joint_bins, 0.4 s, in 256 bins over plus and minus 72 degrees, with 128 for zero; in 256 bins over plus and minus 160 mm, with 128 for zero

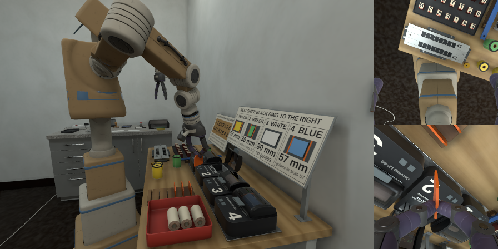R joints 48 98 -73 120 -45 -6 -1, 288 -477 145, 32 14 -94, -34 94 3, 0, tips 0 -6 145, 0 7 146. L joints 132 -13 -109 79 -70 45 -87, 347 -4 363, 0 0 -100, 0 -100 0, 126, tips 0 75 146, 0 -74 147. Torso joints 608. Base. Camera -91 -974 367, 54 83 -16, 84 -55 -1

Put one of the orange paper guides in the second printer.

129 94 134 105 119 95 181 0 128 128 128 128 128 128 128 128 128 129 128 128 128 255 128 128 128 128 128 128 128 128 128 128
